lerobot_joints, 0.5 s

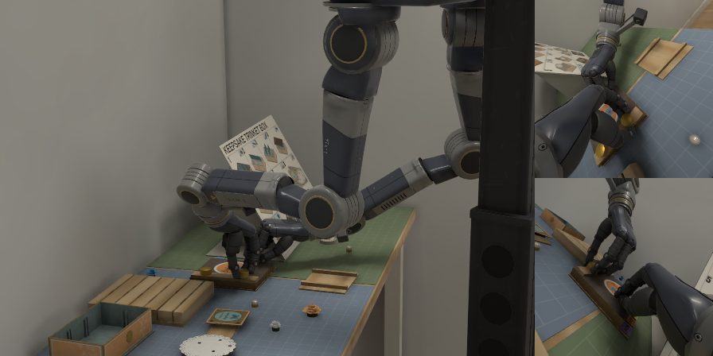R joints 53 15 -94 58 -29 28 40, 459 40 26, 40 52 -75, 47 59 66, 0, tips 15 50 121, 25 52 126, 7 54 127, -10 41 61, -22 40 56. L joints 8 14 -5 73 38 -89 -93, 425 126 42, 0 1 -100, -4 100 1, 25, tips 17 -27 124, 24 -67 126, 7 -67 125, -10 -41 56, -22 -42 51. Torso joints 721. Base. Camera -708 1488 678, 60 -77 -24, -79 -61 -2
{"right_j1.pos": 53.4, "right_j2.pos": 15.3, "right_j3.pos": -94.4, "right_j4.pos": 57.6, "right_j5.pos": -29.4, "right_j6.pos": 27.9, "right_j7.pos": 39.9, "right_grip.pos": 0, "right_thumb_x.pos": 15.0, "right_thumb_y.pos": 49.6, "right_thumb_z.pos": 120.9, "right_index_x.pos": 24.6, "right_index_y.pos": 52.0, "right_index_z.pos": 126.2, "right_middle_x.pos": 6.8, "right_middle_y.pos": 54.3, "right_middle_z.pos": 126.7, "right_ring_x.pos": -10.2, "right_ring_y.pos": 40.9, "right_ring_z.pos": 61.2, "right_little_x.pos": -21.6, "right_little_y.pos": 40.0, "right_little_z.pos": 55.9, "left_j1.pos": 8.0, "left_j2.pos": 14.5, "left_j3.pos": -4.5, "left_j4.pos": 72.7, "left_j5.pos": 37.7, "left_j6.pos": -88.6, "left_j7.pos": -92.7, "left_grip.pos": 26, "left_thumb_x.pos": 16.8, "left_thumb_y.pos": -27.0, "left_thumb_z.pos": 124.3, "left_index_x.pos": 24.2, "left_index_y.pos": -67.1, "left_index_z.pos": 125.9, "left_middle_x.pos": 6.6, "left_middle_y.pos": -67.1, "left_middle_z.pos": 125.0, "left_ring_x.pos": -10.2, "left_ring_y.pos": -41.5, "left_ring_z.pos": 56.1, "left_little_x.pos": -21.8, "left_little_y.pos": -41.8, "left_little_z.pos": 51.1, "t1.pos": 721.5, "forward.pos": 0.0, "left.pos": 0.0, "turn_left.pos": 0.0}

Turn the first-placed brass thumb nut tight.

{"right_j1.pos": 51.8, "right_j2.pos": 15.3, "right_j3.pos": -93.2, "right_j4.pos": 56.4, "right_j5.pos": -29.3, "right_j6.pos": 27.4, "right_j7.pos": 39.7, "right_grip.pos": 0, "right_thumb_x.pos": 15.6, "right_thumb_y.pos": 47.1, "right_thumb_z.pos": 122.1, "right_index_x.pos": 23.0, "right_index_y.pos": 45.3, "right_index_z.pos": 124.1, "right_middle_x.pos": 6.0, "right_middle_y.pos": 46.1, "right_middle_z.pos": 123.2, "right_ring_x.pos": -10.3, "right_ring_y.pos": 40.8, "right_ring_z.pos": 61.1, "right_little_x.pos": -21.2, "right_little_y.pos": 40.0, "right_little_z.pos": 56.1, "left_j1.pos": 2.8, "left_j2.pos": -4.7, "left_j3.pos": -5.4, "left_j4.pos": 92.2, "left_j5.pos": 19.9, "left_j6.pos": -56.0, "left_j7.pos": -36.0, "left_grip.pos": 26, "left_thumb_x.pos": 16.8, "left_thumb_y.pos": -26.7, "left_thumb_z.pos": 124.3, "left_index_x.pos": 23.3, "left_index_y.pos": -66.7, "left_index_z.pos": 125.6, "left_middle_x.pos": 6.6, "left_middle_y.pos": -67.6, "left_middle_z.pos": 124.9, "left_ring_x.pos": -10.4, "left_ring_y.pos": -41.2, "left_ring_z.pos": 55.9, "left_little_x.pos": -21.2, "left_little_y.pos": -41.0, "left_little_z.pos": 51.3, "t1.pos": 720.9, "forward.pos": 0.0, "left.pos": 0.1, "turn_left.pos": 0.0}
